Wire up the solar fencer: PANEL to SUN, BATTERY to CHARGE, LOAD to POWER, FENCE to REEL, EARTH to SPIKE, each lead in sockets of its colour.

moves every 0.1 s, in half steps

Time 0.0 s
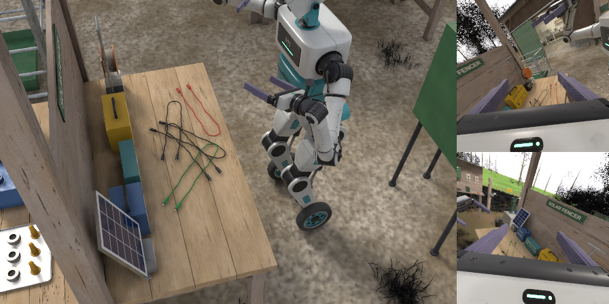C550 R500760664452516414413482545128e497806757 L534793588431510572571532563128e602856555

hold
B500500503
B500500510
B500500519
B500500529
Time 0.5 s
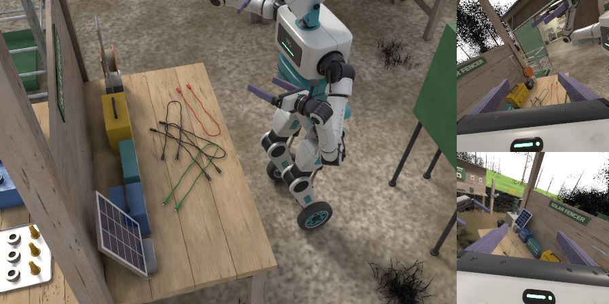C550 R501760660456516412411482541128e495806754 L537793585428510569568532566128e606856555

R501500498 B500500538
L502500499 B500500547
B500500554
R501500498 B500500561
B500500567
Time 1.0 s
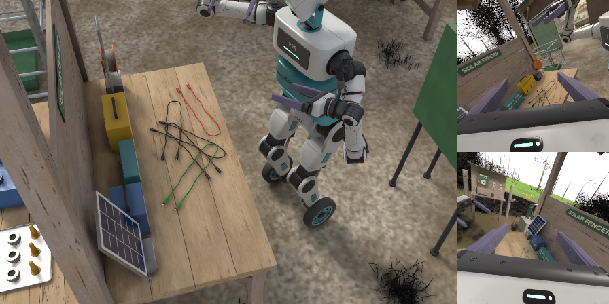C550 R506760639475516405404482523128e482806733 L557793574416510553553532578128e628856558

B500500572
B500500576
B500500578
B500500580
B500500580
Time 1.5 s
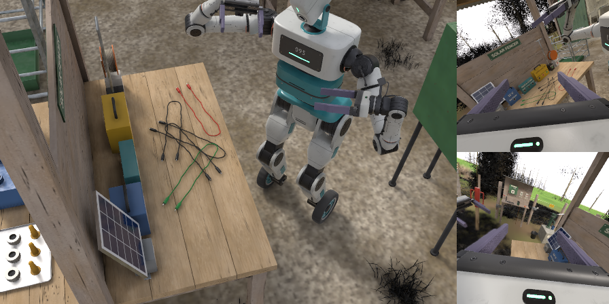C550 R520760613504516401402482494128e470806696 L588793565404510526528532591128e661856570

L502500501 B500500579
B500500577
L500500500 B500500573
B500500569
B500500563
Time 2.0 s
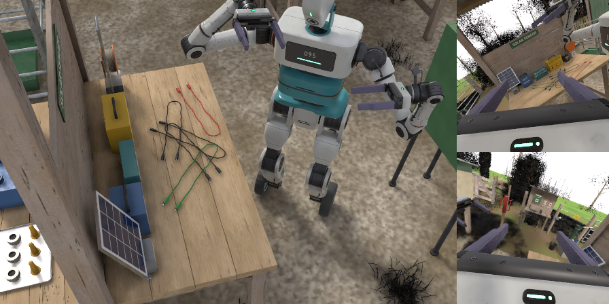C550 R541760592531516406407482466128e470806657 L620793566401510498502532595128e688856592

B500500557
L498500499 B500500549
B500500541
B500500533
R498500501 B500500524
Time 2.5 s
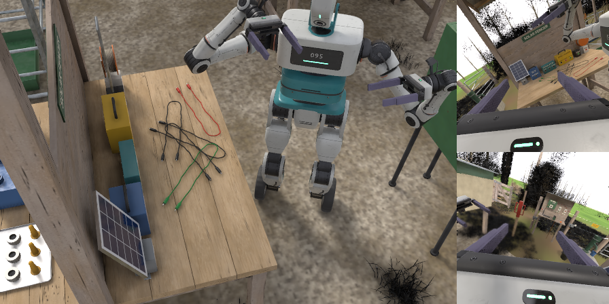C550 R555760584546516412414482452128e475806634 L637793570402510482486532594128e702856608

L498500499 B500500514
R498500501 B501500504
B507500500
L498500499 B517500499
B528500500
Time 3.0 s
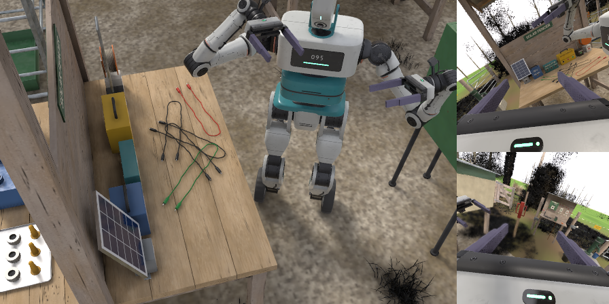C550 R555760579547515413415482451128e475806628 L638793566402510481485532594128e703856607

B538500500
B547500500
B554500500
B560500500
B564500500
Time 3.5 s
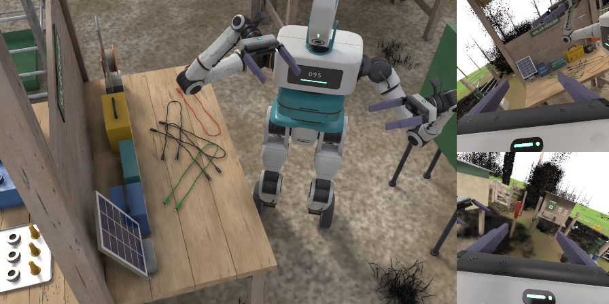C550 R550760551547516413415482451128e470806602 L632793538402510481485532594128e697856581

B566500500
B566500500
B564500500
B561500500
B556500500
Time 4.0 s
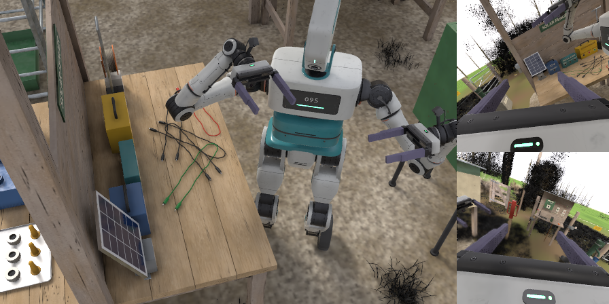C550 R543760516547516413415482451128e463806567 L625793503402510481485532594128e690856546

B550500500
B542500500
B533500500
B524500500
B513500500
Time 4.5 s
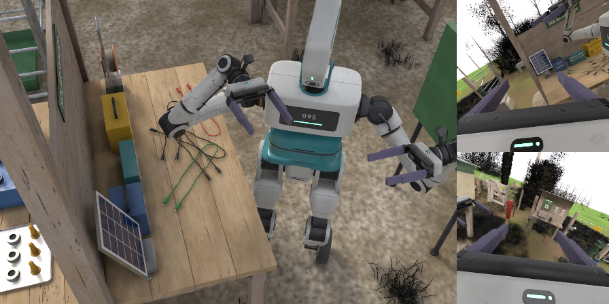C550 R539760497547516413415482451128e459806546 L621793484402510481485532594128e686856525

B504500497
B499500486
B499500470
L496500499 B500500455
R496500499 B501500443
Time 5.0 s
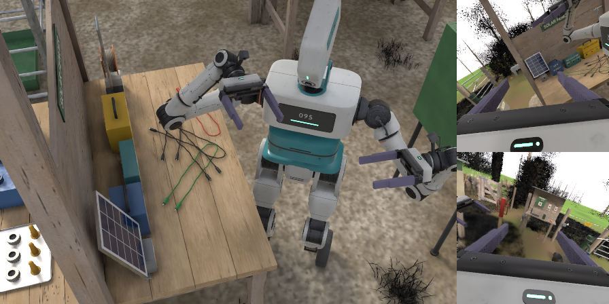C550 R530760502538516409410482460128e456806556 L610793481401510491495532595128e680856516

R498500501 B501500436
B500500433
B500500434
B500500440
B500500451
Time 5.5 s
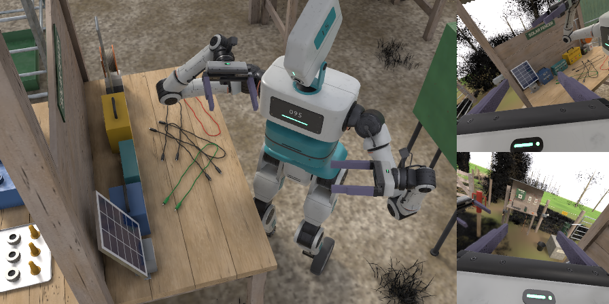C550 R510760518515515402403482483128e451806588 L583793478402510515518532593128e660856495

B500500465
B500500482
L502500499
R503500497
hold
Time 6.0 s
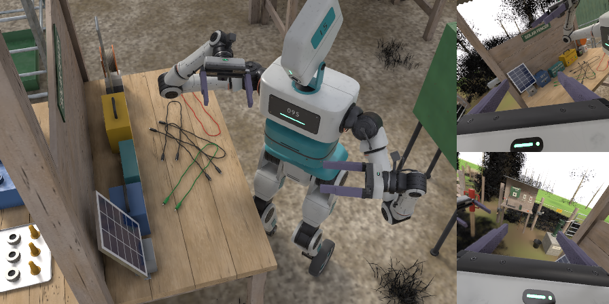C550 R507760522510516402402482487128e452806597 L578793478403510520522532592128e653856490

hold
hold
R490510499502500501492
R478522496504502499471
R458538495506502500500
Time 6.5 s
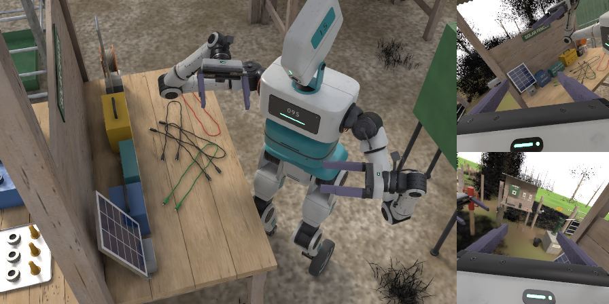C550 R504763521509518402402483488128e451808599 L578793478403510520522532592128e653856490

R442556493511502499460
R426570491515504500460
R418580489515506500460
R417584493517506498460
R418586499517506498469e514552557
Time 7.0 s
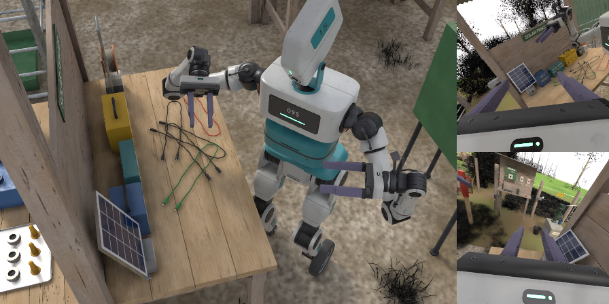C550 R483784519506531405402485489037e452824614 L578793478403510520522532592128e653856490

R423590511517506498500e518550558
R430594521519506499500e520544563
R439596534519508499500e525544561
R445598545519508497500e531550554
R449600551521506497500e536554545
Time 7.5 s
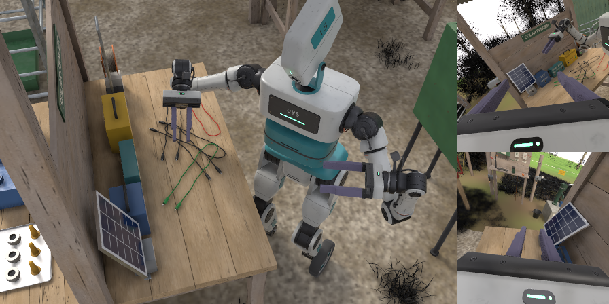C550 R465810528502546411401489492035e459838630 L578793478403510520522532592128e653856490

R453600554521506497500e540554537
R459600560521508497500e545556535
R464600565521508497500e548556531
R469598568519506497500
R471598569520506495500
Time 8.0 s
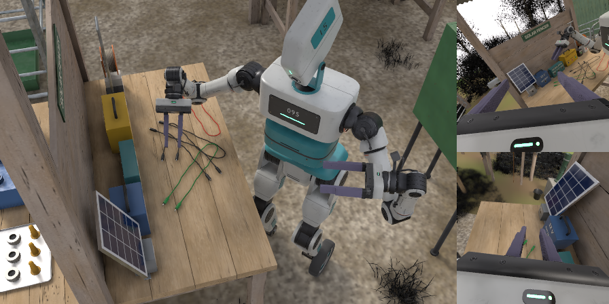C550 R455836545499560420400493496035e472854639 L578793478403510520522532592128e653856490

R473598571522506495500
R474596574520506495500
R474594576519506497500
R473592578519506497500e552506553
R473590578520506495500e549496556
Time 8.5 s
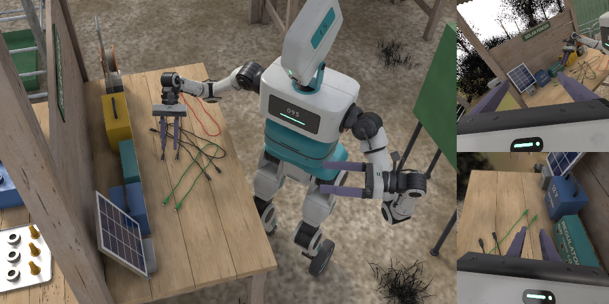C550 R448862566497573432400497501035e488862650 L578793478403510520522532592128e653856490

R473588578518506494500e546502539
R470584573516506496500
R466578566513504497500
R465564555509504498500
R468550541
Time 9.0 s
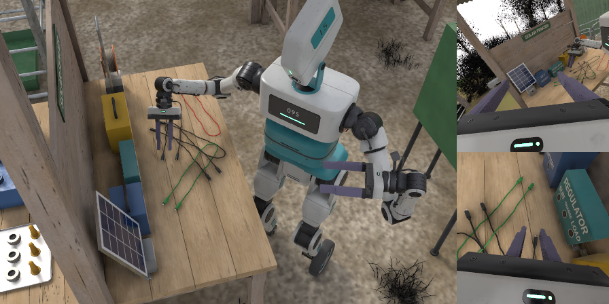C550 R439883584498580440400501505035e498863657 L578793478403510520522532592128e653856490

R476534527
R484520514502500501500
R492508506
hold
hold
hold
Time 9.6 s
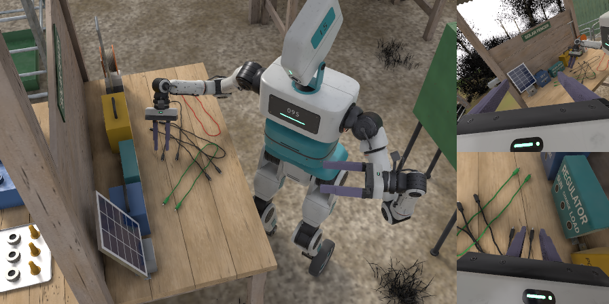C550 R436886587497581441400500505035e499863658 L578793478403510520522532592128e653856490

hold
R499500498
hold
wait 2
R500506500500500500497
R500512500500500500495
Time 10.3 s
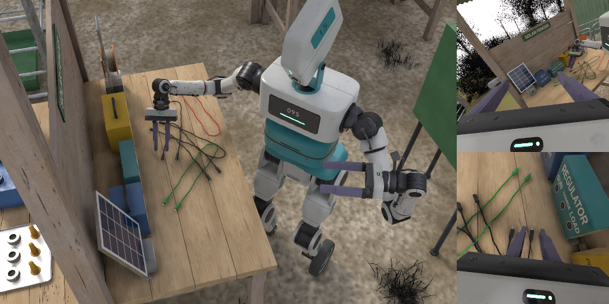C550 R436887586498581441400500505035e499863658 L578793478403510520522532592128e653856490

R502524501
R502532501
R500534500500500500497
R500532500499500502496
R500526500
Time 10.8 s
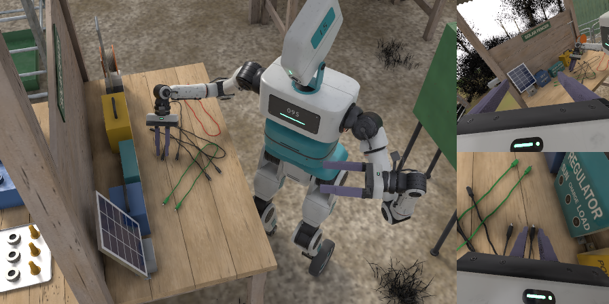C550 R436895586497581441400500504026e502865658 L578793478403510520522532592128e653856490

R500518500
hold
hold
R500500500502500501474
hold
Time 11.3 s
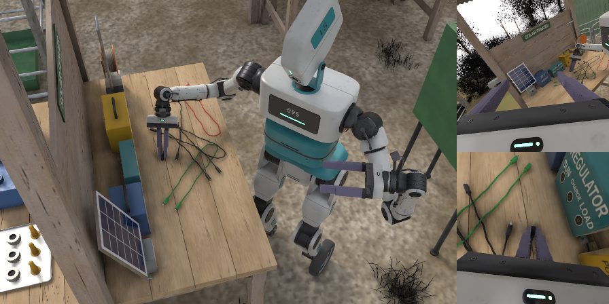C550 R436897586497581442400499505012e503865658 L578793478403510520522532592128e653856490

hold
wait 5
R499500502
hold
hold
hold
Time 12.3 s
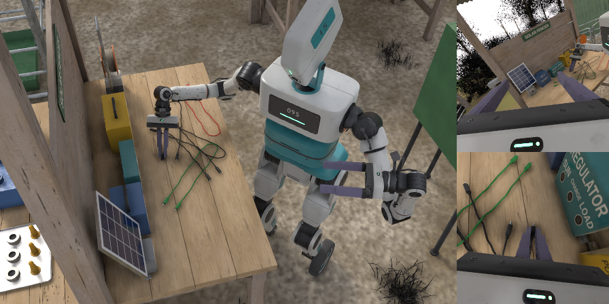C550 R436897586497581442400499505012e503865658 L578793478403510520522532592128e653856490

R501492496
R501480490
R501462480500504500500e484500492
R500452467498510499500
R499452448498520499500
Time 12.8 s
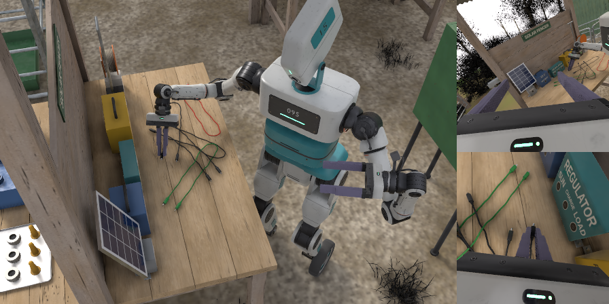C550 R436890582495581442400499508012e500865656 L578793478403510520522532592128e653856490

R499462434501532498500
R497474425500546500500
R495486424498554499500e491524454
R491492431498560499500e490528446
R488494443498562499500e485524440
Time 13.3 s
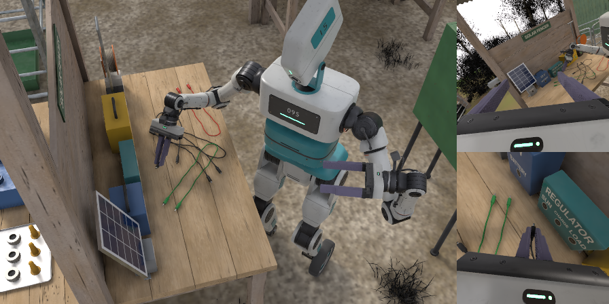C550 R435884563471581450413500550012e495869646 L578793478403510520522532592128e653856490

R489494454498562499500e480518437
R491492463498562499500e464500449
R494494469500560500500e444480460
R496496476500558500500e440474461
R494504482498550499500e449476460
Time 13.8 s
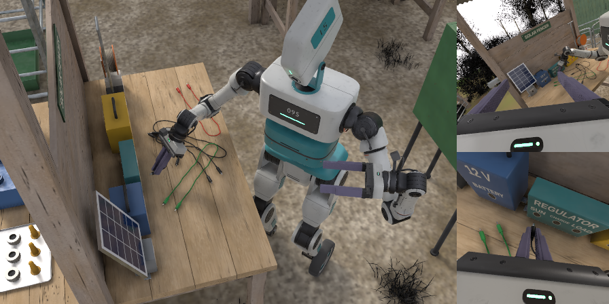C550 R433882553448581473454500589012e484868632 L578793478403510520522532592128e653856490

R490512485498540499500e452470471
R483520487498524499500e464472486
R476522489499512498500e478480496
R479520492e485486500
R486514496e490488506
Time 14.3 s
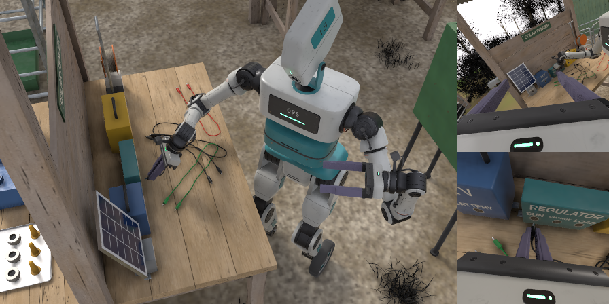C550 R428887550444581485474500597012e475862628 L578793478403510520522532592128e653856490

R494506498e495494505
R498502499499500502500e498496501
hold
hold
hold
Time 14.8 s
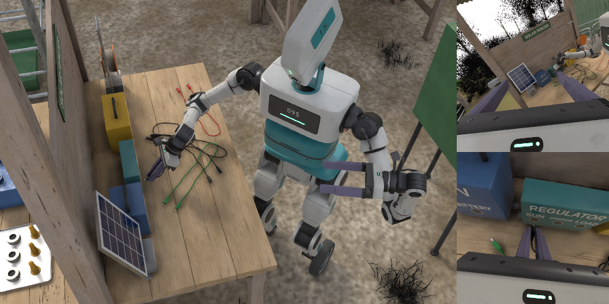C550 R427887549443581484474500597012e474861629 L578793478403510520522532592128e653856490

R496500499
R492500498502502499500e488488497
R490498497e482482497
R491498496e483482502
R490500497e486484505
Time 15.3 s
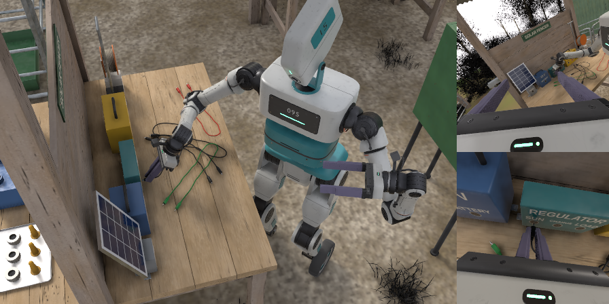C550 R425887549443581486475499597012e471858629 L578793478403510520522532592128e653856490

R492500498e488486505
R492500498e488486505
R490498497499500502500e488486505
R488498497e489484503
R486498498e491484504
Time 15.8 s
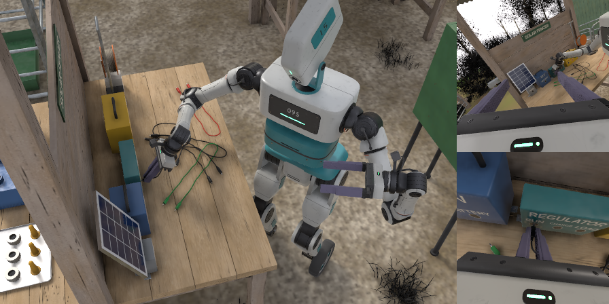C550 R424887548444581486474499597012e468854630 L578793478403510520522532592128e653856490

R486496498e490484506
R482496497497502503500e490486506
R480496497e491486504
R478496496498502506500e491484504
R474496497e489484503
